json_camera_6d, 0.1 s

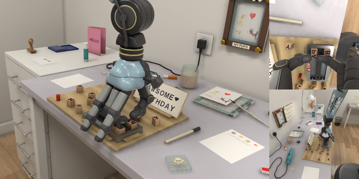R -17 83 740, -5 92 38, -75 22 -63, 12, tips 0 -19 158, 30 115 165, 0 16 160, -30 116 164. Base. Camera 399, 5 -92 -38
{"arm": {"position": [-0.017, 0.083, 0.740], "rotation": [0.661, 0.315, -0.681, -0.748, 0.216, -0.627], "gripper": 0.012, "thumb": [0.000, -0.019, 0.158], "index": [0.030, 0.115, 0.165], "middle": [0.000, 0.016, 0.160], "ring": [-0.030, 0.116, 0.164]}, "base": [0.000, 0.000, 0.000]}

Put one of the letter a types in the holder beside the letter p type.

{"arm": {"position": [-0.017, 0.083, 0.740], "rotation": [0.661, 0.314, -0.681, -0.749, 0.217, -0.627], "gripper": 0.009, "thumb": [0.000, -0.018, 0.157], "index": [0.030, 0.116, 0.164], "middle": [0.000, 0.015, 0.159], "ring": [-0.030, 0.116, 0.164]}, "base": [0.000, 0.000, 0.000]}
